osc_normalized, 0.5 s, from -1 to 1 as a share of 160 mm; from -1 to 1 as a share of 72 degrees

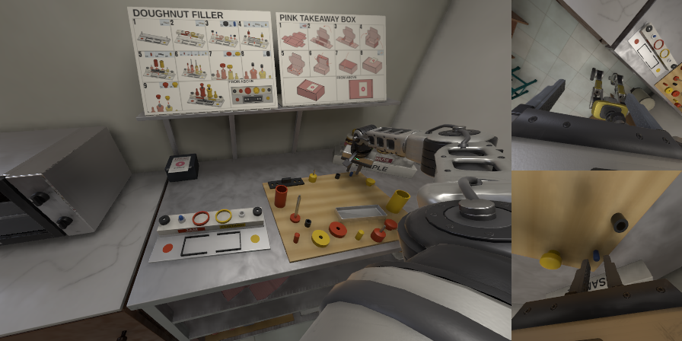R 332 -767 44, 9 -36 -93, 97 24 0, 25. L 330 200 468, 0 0 -100, 0 -100 0, 110. Base. Head -38 36. Camera 109 -53 486, 64 -49 -59, -61 -79 0

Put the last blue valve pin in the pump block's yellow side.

[-0.001, -0.002, -0.036, 0.000, 0.000, 0.000, 0.54, 0.000, 0.000, 0.000, 0.000, 0.000, 0.000, -1.00, 0.000, 0.000, 0.000, 0.000, 0.000]
